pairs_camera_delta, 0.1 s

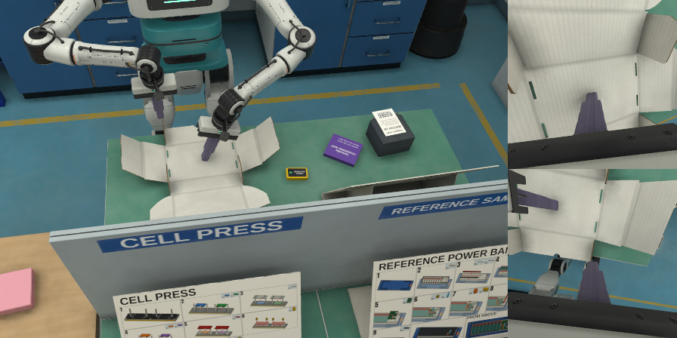R -305 -180 1539, -5 49 87, -98 15 -14, 0. L -163 -43 1585, -37 61 70, -91 -8 -41, 0. Base. Camera 1272, 3 -59 -81

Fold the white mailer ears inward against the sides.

R: position x=-9 y=-29 z=+38 rotation rx=+3.7 ry=-0.8 rz=+0.8 | L: position x=-1 y=+6 z=+10 rotation rx=+0.3 ry=+0.1 rz=-0.1 grip=+1 | base forward=+0 left=+0 turn_left=+0.0
